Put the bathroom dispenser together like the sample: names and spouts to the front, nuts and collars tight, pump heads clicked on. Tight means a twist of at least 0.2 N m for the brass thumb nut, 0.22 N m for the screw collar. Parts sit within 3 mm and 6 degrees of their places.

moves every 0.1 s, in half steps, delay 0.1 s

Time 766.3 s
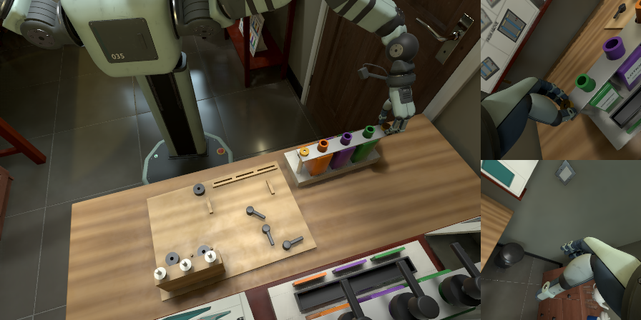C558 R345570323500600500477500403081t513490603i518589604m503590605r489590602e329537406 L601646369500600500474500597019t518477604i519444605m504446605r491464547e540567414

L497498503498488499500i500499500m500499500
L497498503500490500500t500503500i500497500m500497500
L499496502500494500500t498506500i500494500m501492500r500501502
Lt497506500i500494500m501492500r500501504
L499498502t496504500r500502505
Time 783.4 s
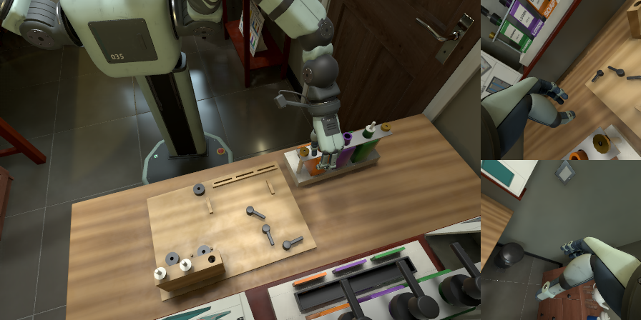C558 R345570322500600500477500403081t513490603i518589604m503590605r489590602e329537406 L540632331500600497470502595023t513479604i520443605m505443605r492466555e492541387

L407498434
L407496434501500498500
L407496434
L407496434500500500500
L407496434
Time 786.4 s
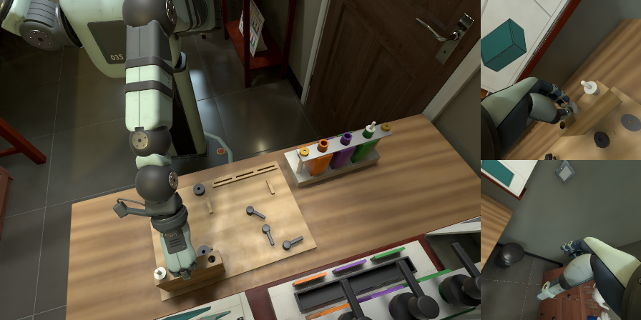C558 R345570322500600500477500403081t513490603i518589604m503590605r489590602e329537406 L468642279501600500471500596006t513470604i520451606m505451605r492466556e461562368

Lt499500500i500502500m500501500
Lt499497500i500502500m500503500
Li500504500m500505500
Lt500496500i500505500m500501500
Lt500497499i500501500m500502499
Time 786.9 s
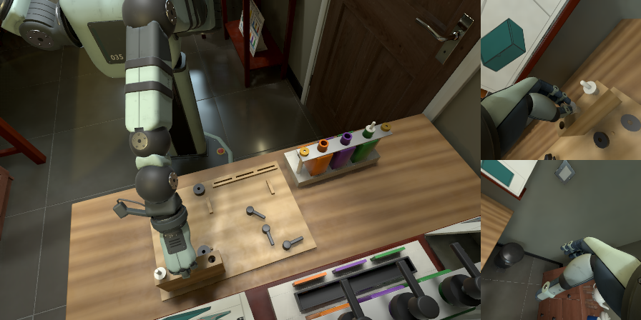C558 R345570322500600500477500403081t513490603i518589604m503590605r489590602e329537406 L468642279501600500471500596002t513469605i520456605m506453606r492466555e461562368

Lt501493498i499502499m499503498r500500498
hold
Lt500495498i499502499m500505498r500500497
hold
Lr500500498
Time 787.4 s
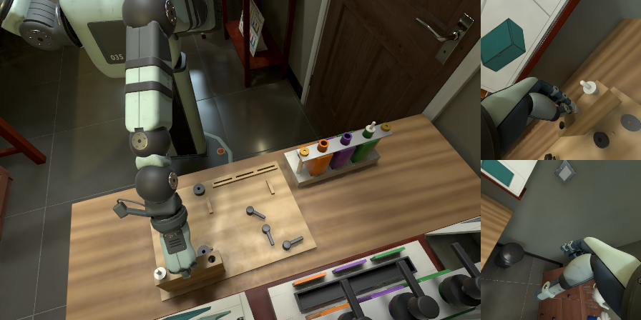C558 R345570322500600500477500403081t513490603i518589604m503590605r489590602e329537406 L468642279501600500471500596000t513467604i519456605m505453605r492466552e461562368

Lr500499498
hold
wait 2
L503498503
L505498504
hold
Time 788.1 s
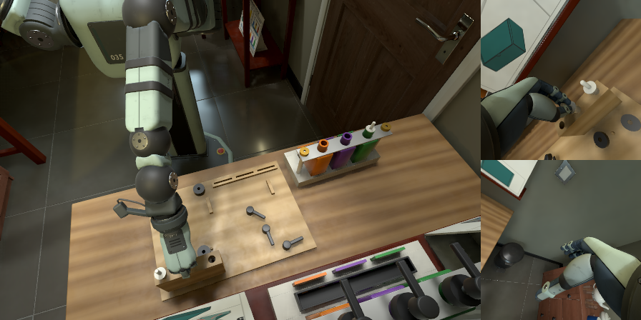C558 R345570322500600500477500403081t513490603i518589604m503590605r489590602e329537406 L468642279501600500471500596000t513468604i519456605m506454606r492465550e461562368

hold
hold
L503480503t499495499i500501500
L503458503
L501430503
L501412503
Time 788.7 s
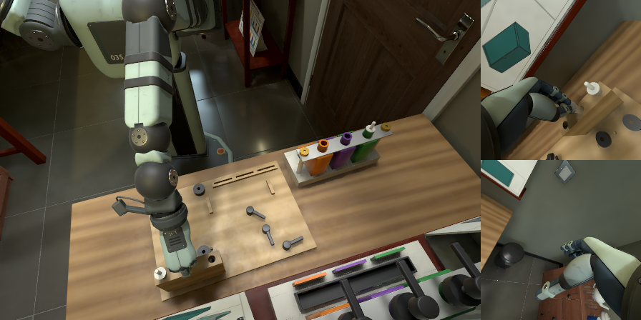C558 R345570322500600500477500403081t513490603i518589604m503590605r489590602e329537406 L468636279501600500471500596000t513468605i520457605m506454606r492465550e461558370

L502396501
L503390503502500501500
L505386504
L512394509
L539424532
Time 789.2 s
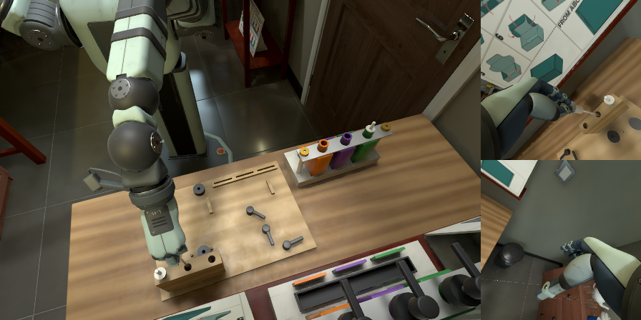C558 R345570322500600500477500403081t513490603i518589604m503590605r489590602e329537406 L468609279500600500471500596000t513468605i520457605m506453606r492465550e463549377

L568458556
L587482570
L590492571
L590498571
L588498572
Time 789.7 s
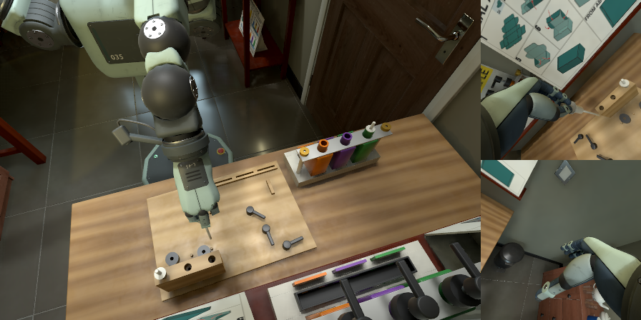C558 R345570323500600500477500403081t513490603i518589604m503590605r489590602e329537406 L485601292500600500471500596000t513468605i520457605m506453606r492465550e470538387

L588498572
L588496572
L590496573
L590496573
L590498571
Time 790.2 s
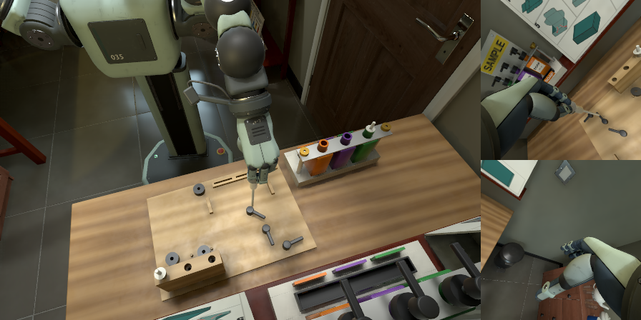C558 R345570323500600500477500403081t513490603i518589604m503590605r489590602e329537406 L510600312500600500471500596000t513468605i520457605m506453606r492465550e483529402

L589498570
L588498572e538494536
L588496572e535496533
L589496570e526498521
L587498570e517502506
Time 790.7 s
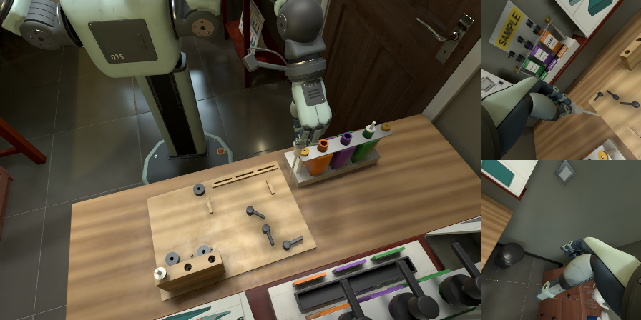C558 R345570323500600500477500403081t513490603i518589604m503590605r489590602e329537406 L533600330500600500471500596000t513468605i520457605m506453606r492465550e492528412

L586498572e515506495
L586498572e521510489
L589496570e531512486
L587498570e538516485
L578496564e541520488
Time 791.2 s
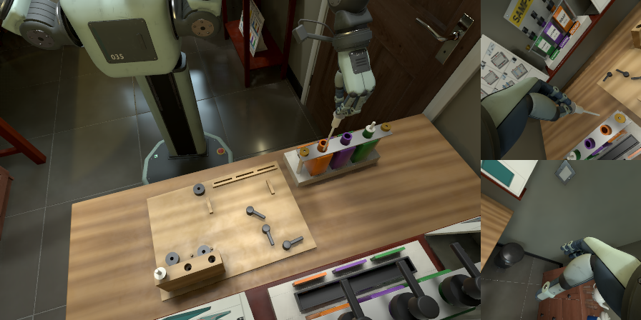C558 R345570322500600500477500403081t513490603i518589604m503590605r489590602e329537406 L556600348500600500471500596000t513468605i520457605m506453606r492465550e498530410

L566498556e540522490
L546500541e532518489
L530504527e522514487
L516504515e514512486
L505504508e507508488
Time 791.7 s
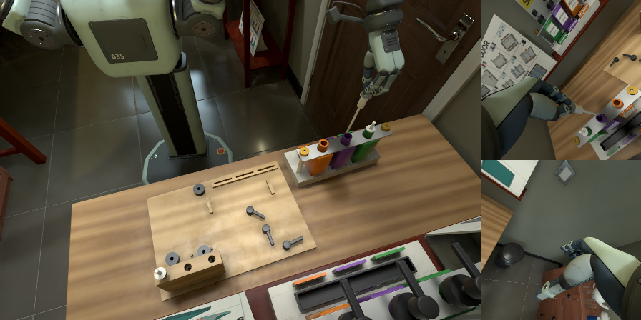C558 R345570323500600500477500403081t513490603i518589604m503590605r489590602e329537406 L570600359500600501471499596000t513468605i520457605m506453606r492465550e506534407

L502504505e503504493
L500504504e502504494
hold
hold
hold
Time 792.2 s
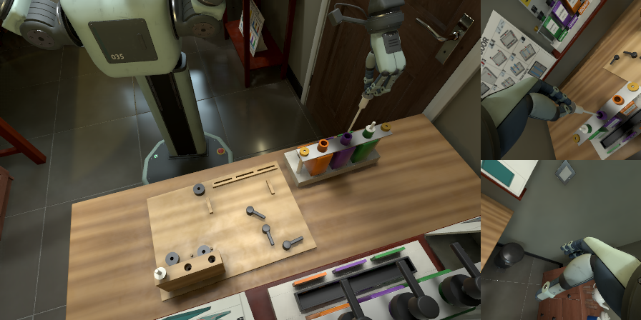C558 R345570323500600500477500403081t513490603i518589604m503590605r489590602e329537406 L571601360500600501471500596000t513468605i520457605m506453606r492465550e506535406

hold
L497498501
L496498500
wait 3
L497504501
L496510500
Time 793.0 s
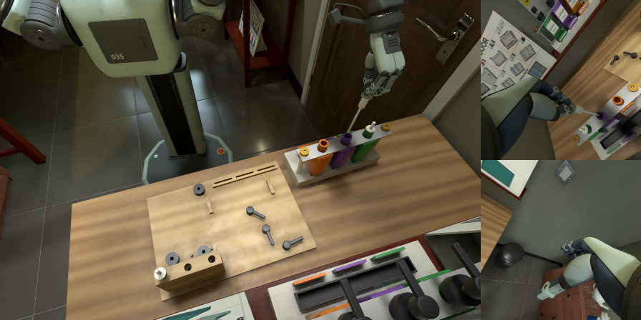C558 R345570322500600500477500403081t513490603i518589604m503590605r489590602e329537406 L570601360500600501471500596000t513468605i520457605m506453606r492465550e506535406

L497512501
L497514501
L499524504
L499532504
L499522502
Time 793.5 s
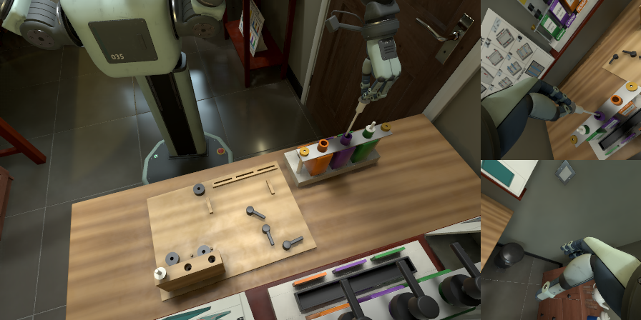C558 R345570323500600500477500403081t513490603i518589604m503590605r489590602e329537406 L570606360500600501471500596000t513468605i520457605m506453606r492465550e506536404

L499508502
hold
hold
L497516501
L499534502498500499500
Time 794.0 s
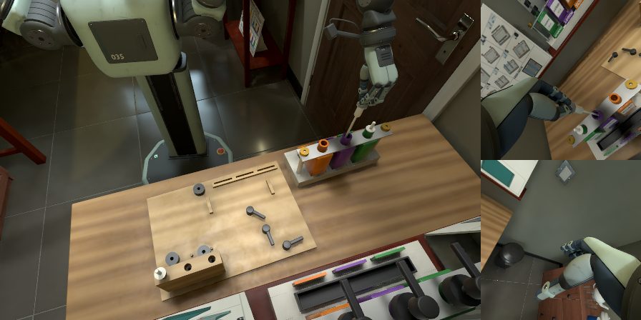C558 R345570323500600500477500403081t513490603i518589604m503590605r489590602e329537406 L570609360501600500471500596000t513468605i520457605m506453606r492465550e507537403

L499554502
L501566503
L501570503498500499500
L500564504
L499550504
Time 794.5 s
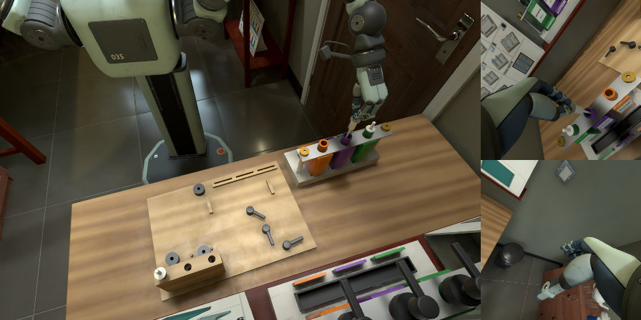C558 R345570322500600500477500403081t513490603i518589604m503590605r489590602e329537406 L570623359501600500471501596000t513468605i520457605m506453606r492465550e511541400

L499538504
L497532501
L497532501
L499528502
L499524502t499496499i500500499
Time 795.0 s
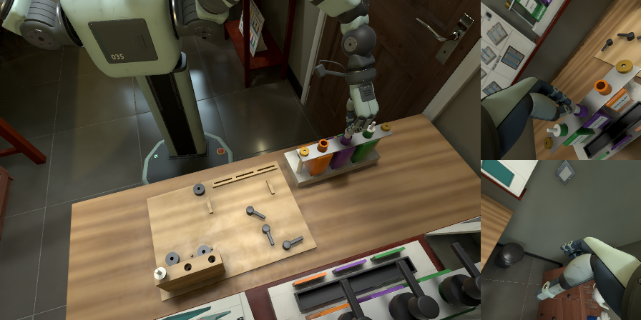C558 R345570323500600500477500403081t513490603i518589604m503590605r489590602e329537406 L570635359501600499471501596000t513468605i520457605m506453606r492465550e516546397

L499516502t500499500i500500499m500501500
L497508501t500501500i500499500m500499500
hold
Lt500501500i500499501m500499500
Lt500501500i500499501m500499500
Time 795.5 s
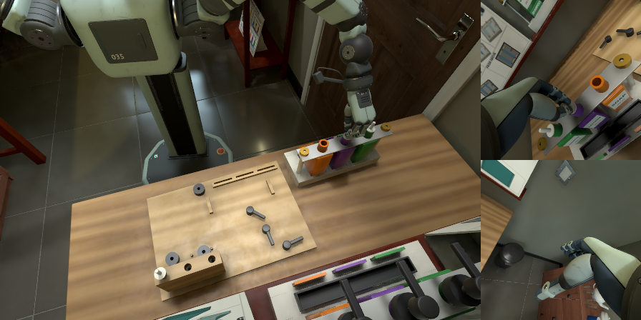C558 R345570323500600500477500403081t513490603i518589604m503590605r489590602e329537406 L570638359501600499471501596003t513469605i520455605m506452606r492465550e517548396

Lt500503500i500496500m500497500
Lt500506500i500492500m500493500r500500502
Li500492500r500501503
L499498504i500494500m500496500r500501504
hold
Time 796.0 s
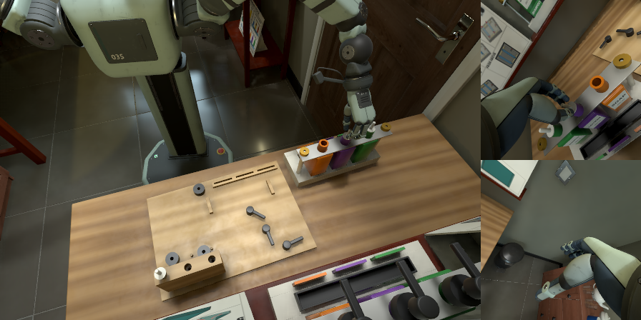C558 R345570322500600500477500403081t513490603i518589604m503590605r489590602e329537406 L570638359501600499471501596016t513475605i520447605m506445606r492466553e517548396

Lr500500502
hold
Lm499501499r500500501
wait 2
L493480497
L485466490t500501499i500499500m500499500
L459466473500502500500t500503499i500497500m500497500
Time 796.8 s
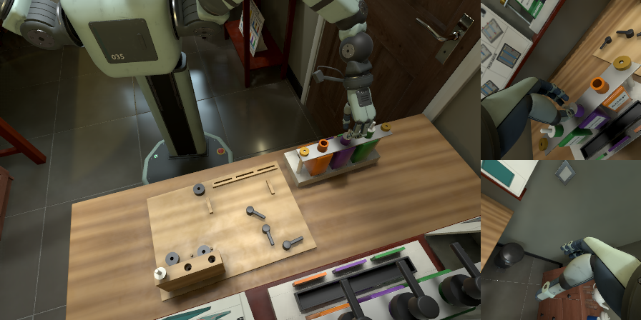C558 R345570323500600500477500403081t513490603i518589604m503590605r489590602e329537406 L569635358501600499470501596017t513476605i520446605m505446605r492466555e514546396

L434480455t500503500
L417490442500504500500
L410496438
L407498434500504500500
L409498435500504500500
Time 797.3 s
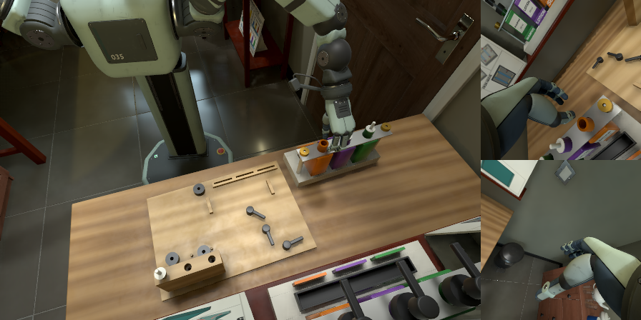C558 R345570322500600500477500403081t513490603i518589604m503590605r489590602e329537406 L551632345501600499473501596023t513479605i520443605m505443605r492466555e502542390

L409498437500504500500e423502466
L409496437500504500500e422506468
L407496434500504500500
L409496435500504500500
L409498435500504500500
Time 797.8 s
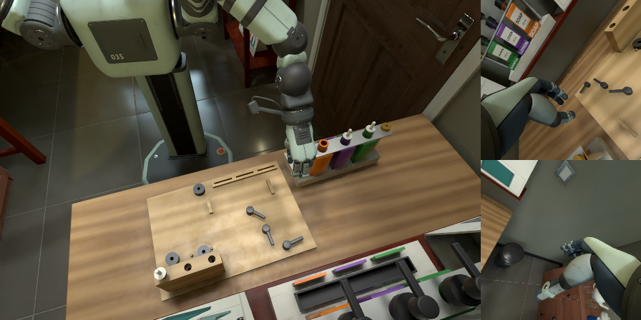C558 R345570322500600500477500403081t513490603i518589604m503590605r489590602e329537406 L525632326501600500477501597023t513479605i520443605m505443605r492466555e478542382

L411498436500504500500
L411498436500504500500e448512491
L409498435500504500500e470504501
L409496435499504502500e490498505
L411496436499504502500e494502498
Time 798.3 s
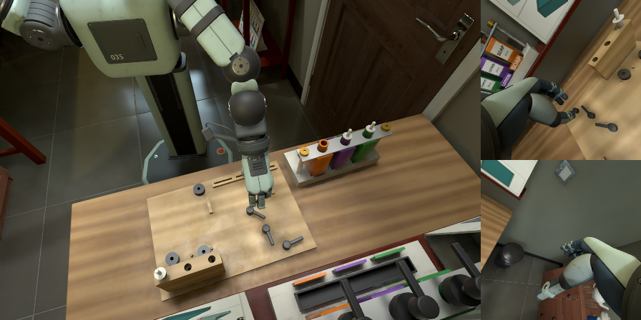C558 R345570322500600500477500403081t513490603i518589604m503590605r489590602e329537406 L501632309501600500480500598023t513479605i520443605m505443605r492466555e467544381

L411496436498504499500e493508491
L409498435498504499500e493516484
L411498436500504500500e491524479
L411498436500504500500e483534472
L411498436500504500500e486538469
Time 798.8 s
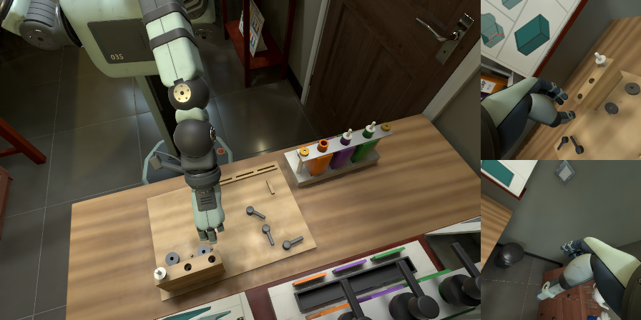C558 R345570322500600500477500403081t513490603i518589604m503590605r489590602e329537406 L477631291501600500484500599023t513479605i520443605m505443605r492466555e464548377

L411498436500504500500e485546466
L418496441497504501500
L428498449497504501500
L446504462
L464510476500502500500
